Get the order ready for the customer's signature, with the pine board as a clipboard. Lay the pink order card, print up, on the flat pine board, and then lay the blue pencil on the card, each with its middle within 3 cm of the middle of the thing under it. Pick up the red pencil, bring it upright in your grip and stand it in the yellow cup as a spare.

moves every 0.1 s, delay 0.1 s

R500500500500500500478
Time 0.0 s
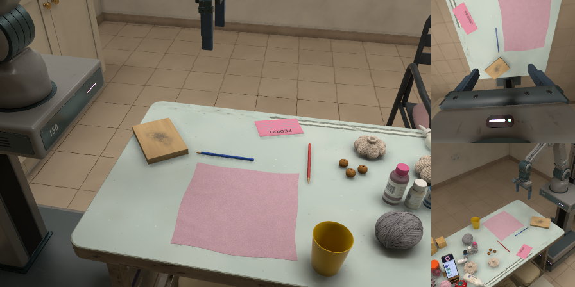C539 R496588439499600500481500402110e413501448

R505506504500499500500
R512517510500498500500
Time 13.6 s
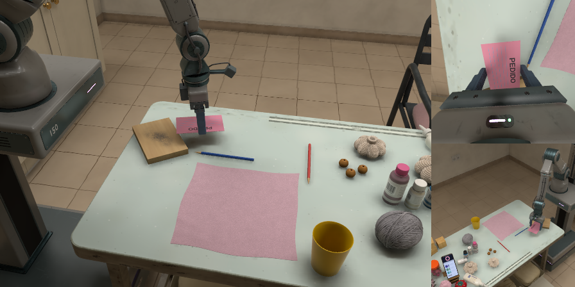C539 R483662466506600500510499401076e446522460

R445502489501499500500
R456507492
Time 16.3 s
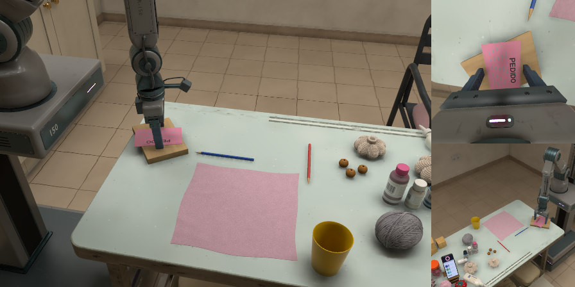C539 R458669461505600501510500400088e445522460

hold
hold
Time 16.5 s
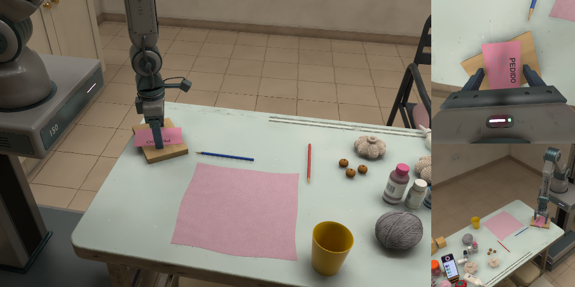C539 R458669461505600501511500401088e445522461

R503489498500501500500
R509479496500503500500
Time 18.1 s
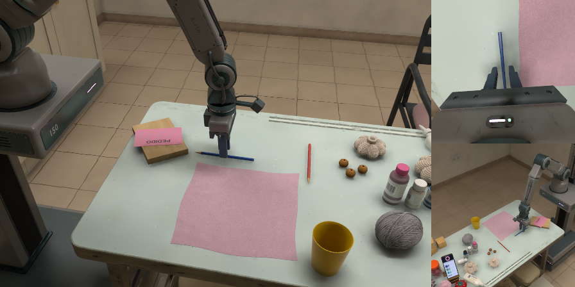C539 R502670446505600499481500402024e456534447

hold
R500500500500500500496
R500501500
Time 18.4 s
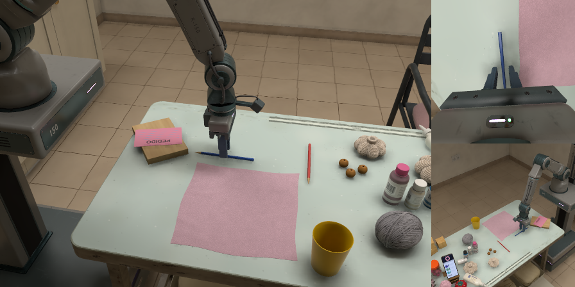C539 R502670446505600499481500402024e456534447

R500503501500501499500
R500504501
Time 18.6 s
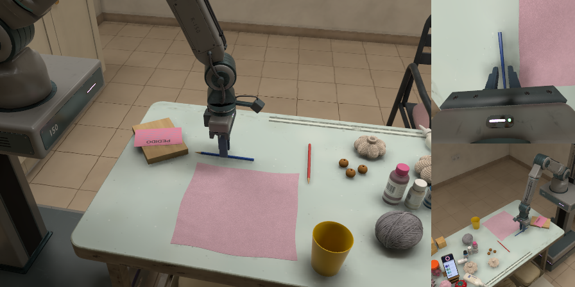C539 R502670446505600499481500402020e456535448

R500505501
R500506500
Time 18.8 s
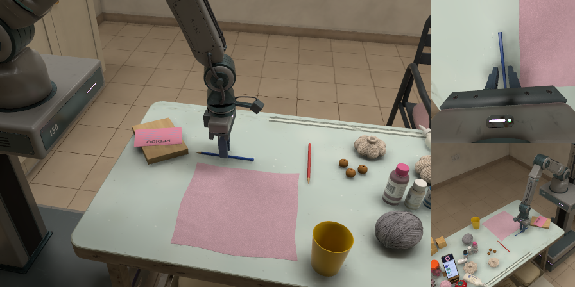C539 R502671446506600499480500402020e456535448

R500506500
R500506500
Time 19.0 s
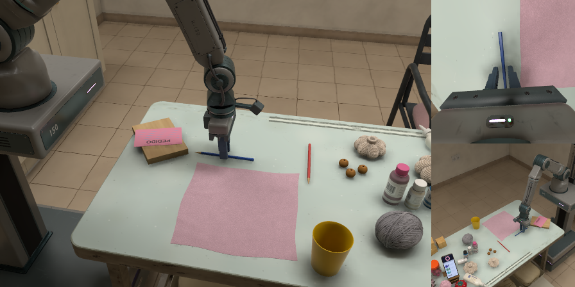C539 R502672447506600499480500402020e457536448

R500505500
R500505500
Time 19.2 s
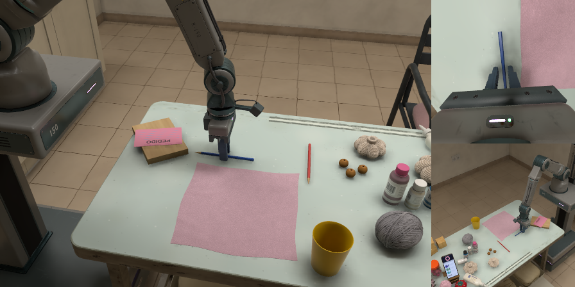C539 R502673447506600499480500402020e457537448

R500500500
hold
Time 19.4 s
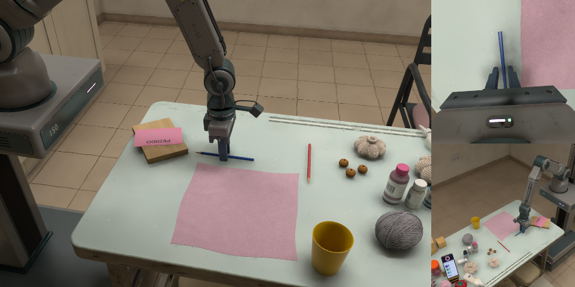C539 R502673447506600499480500402020e458537448

hold
hold
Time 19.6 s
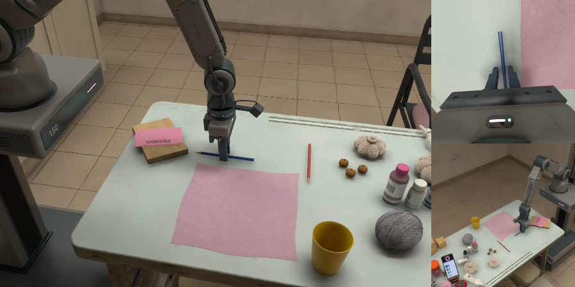C539 R502673447506600499480500402020e458537448

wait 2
R500499500
R500499500500500500480
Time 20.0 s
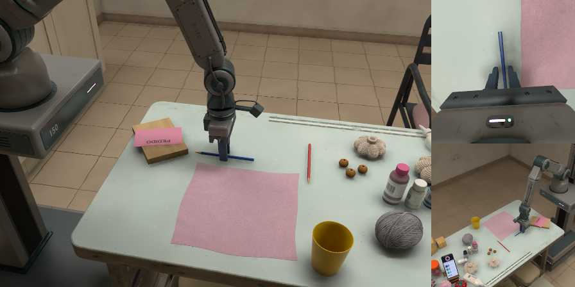C539 R502673447506600499480500402020e458537448

hold
hold
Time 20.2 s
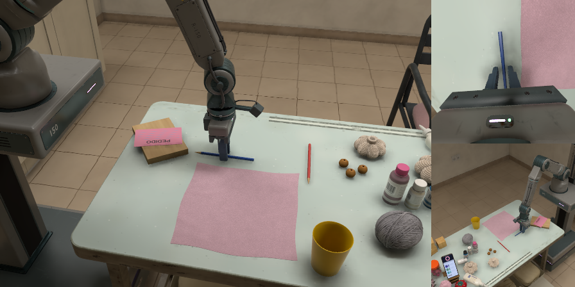C539 R502673447506600499480500402008e457537448

hold
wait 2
R498487500
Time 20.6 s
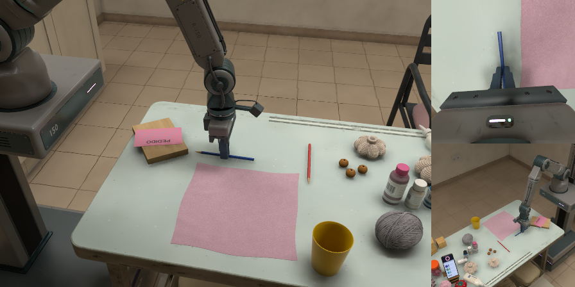C539 R502673447506600499480500402006e457536448

R494475502
R480470507
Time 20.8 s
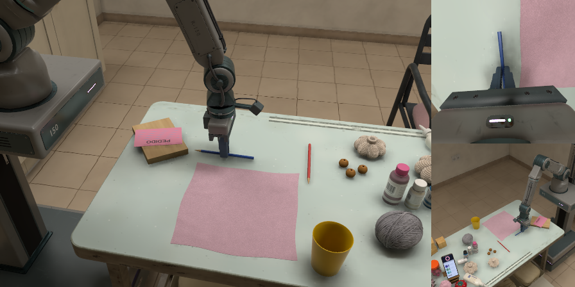C539 R502670447506600499480500402006e457535448

R465475512
R454484516
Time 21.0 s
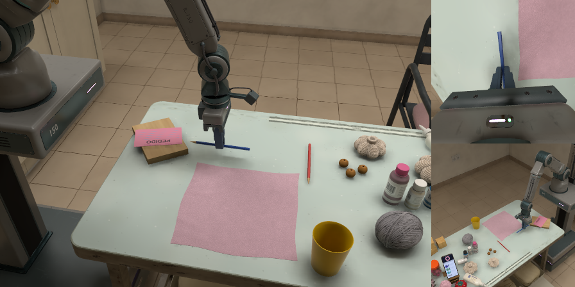C539 R497664448506600499480500402006e452530449

R450492517500500501500
R448497518
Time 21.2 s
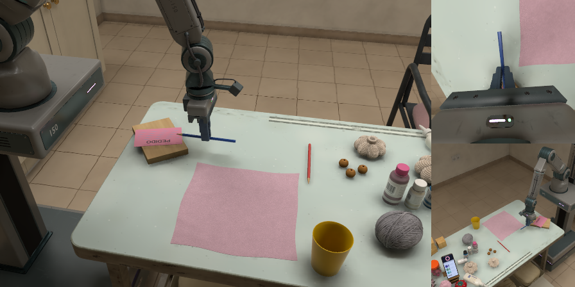C539 R487661452506600499480500402006e447524451

R449498518
R449499518
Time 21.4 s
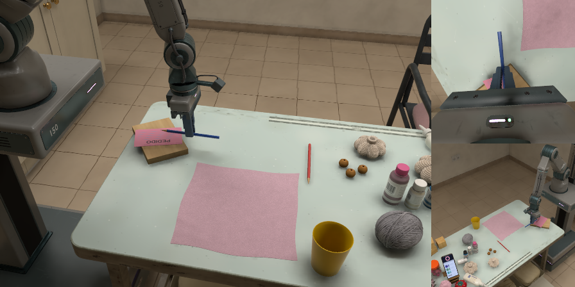C539 R477661455506600499480500402006e444520454

R452502516
R464507512
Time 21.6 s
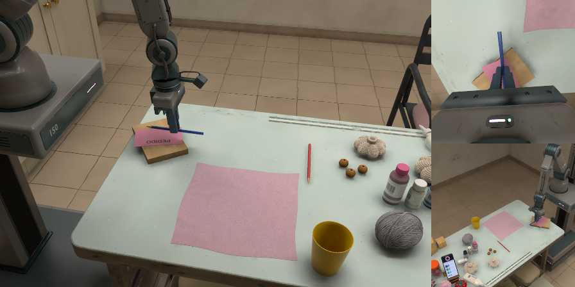C539 R467661458506600499480500402006e440517457

R478511507
R490510504
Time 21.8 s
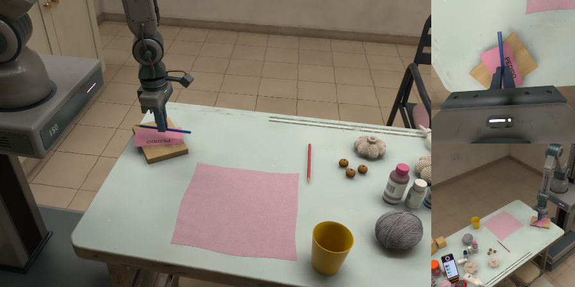C539 R460662461506600499480500402006e439517460

hold
hold
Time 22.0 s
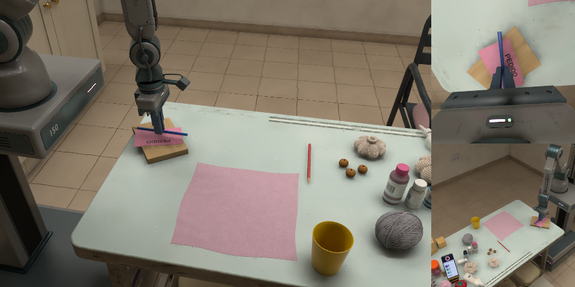C539 R459664461505600499480500402006e441518461

R500500500
hold
hold
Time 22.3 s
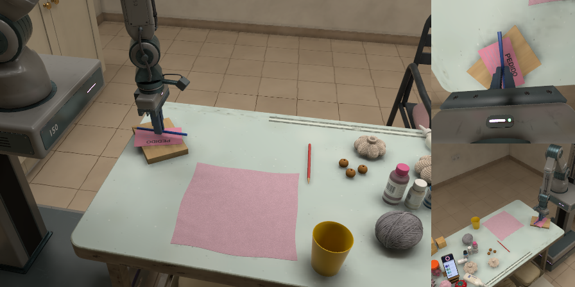C539 R458664461505600499480500402006e441518461

hold
R500502500
R500503500
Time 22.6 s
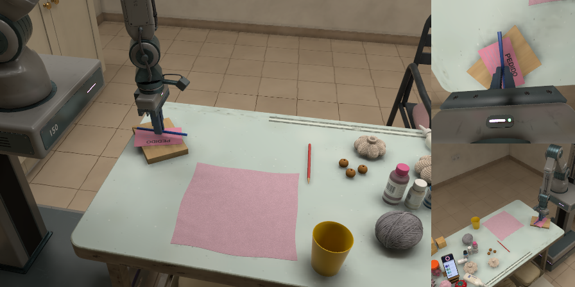C539 R458664461505600499480500402006e441518461

R500504500
R500505500
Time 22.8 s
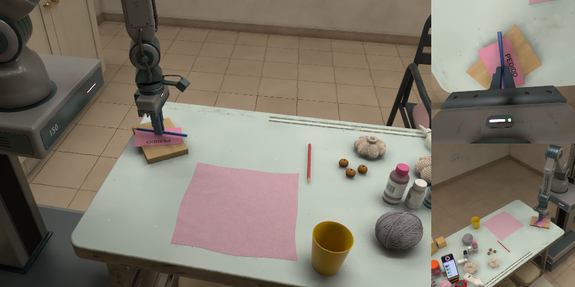C539 R458665461505600499480500402006e442519462

R500506500499499500500
R500505500
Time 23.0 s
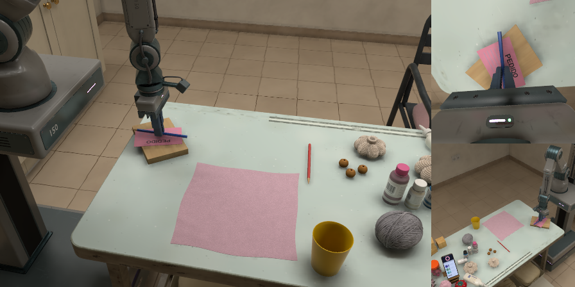C539 R458666461505600499480500402006e443520462

R500503501500500500500
R500502500
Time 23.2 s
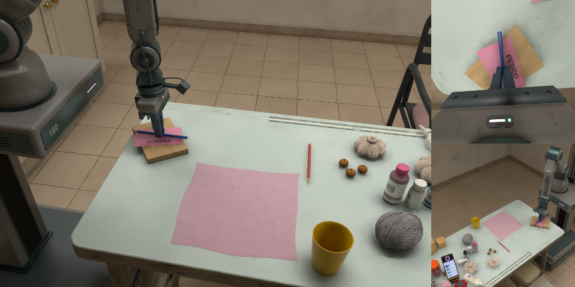C539 R458667461505600498481499402006e444521463

hold
R499501500
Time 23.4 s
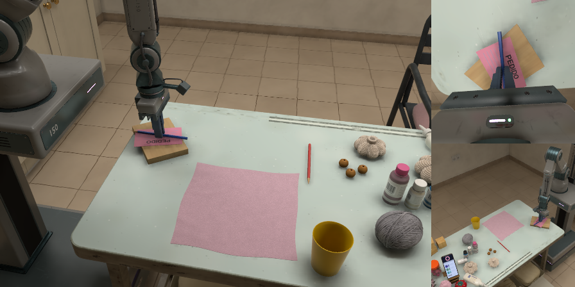C539 R458667461505600499480500402006e444521463

R499501500
hold
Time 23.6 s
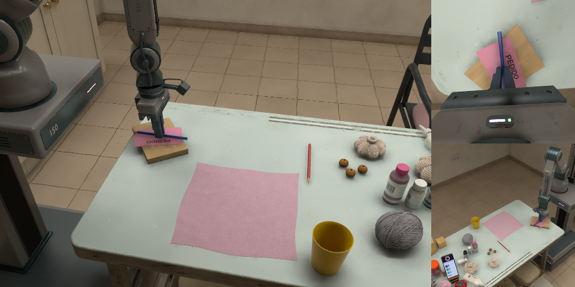C539 R458667461505600499481500402006e444521463

R500502500
hold
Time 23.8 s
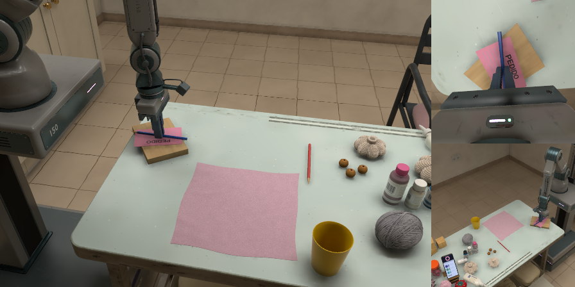C539 R458668461505600499481500402006e444521463

R500500500
hold
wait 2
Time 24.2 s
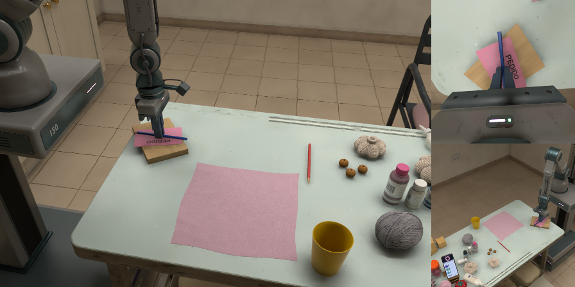C539 R458668461505600499480500402006e445522463

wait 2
R500500500500500500516
hold
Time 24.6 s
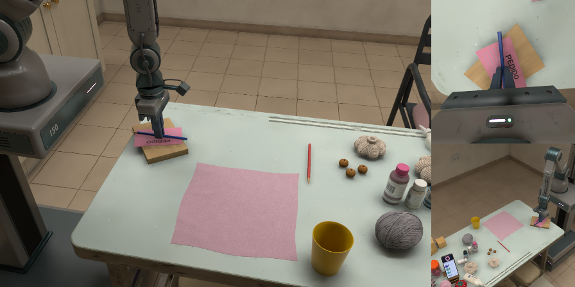C539 R458668461505600499480500402006e445522463

hold
hold
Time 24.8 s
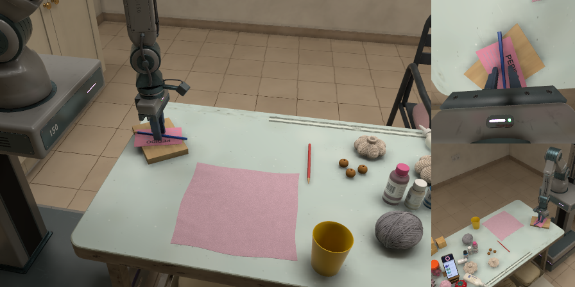C539 R458668461505600499481500402022e445522463

hold
hold
